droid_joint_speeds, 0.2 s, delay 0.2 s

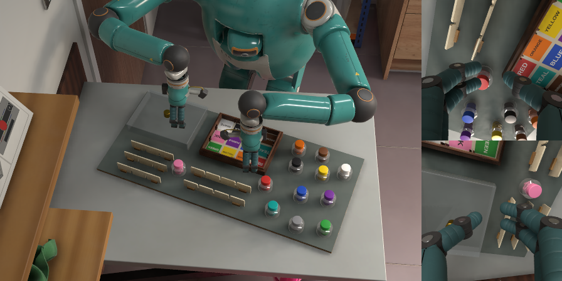R joints 109 44 -64 101 91 -98 62, 479 -31 144, 6 1 -100, 94 33 6, 22, tips 0 -21 144, 12 18 145, -12 18 145. L joints 89 64 -49 106 -95 102 -97, 509 209 110, 5 2 -100, -91 -40 -5, 26, tips 0 23 145, 12 -21 146, -12 -21 146. Torso joints 406. Base. Camera 1479 630 1577, -53 -30 -79, -45 89 -3

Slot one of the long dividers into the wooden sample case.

[-0.01, 0.05, 0.01, 0.02, -0.03, -0.02, 0.53, 0.77, 0.000, 0.000, 0.000, 0.000, 0.000, 0.000, 0.000, 0.000, 0.000, 0.11, -0.42, -0.21, -0.39, -0.22, -0.13, -0.58, 0.76, 0.000, 0.000, 0.000, 0.000, 0.000, 0.000, 0.000, 0.000, 0.000, 0.000, 0.000, 0.000, 0.00]
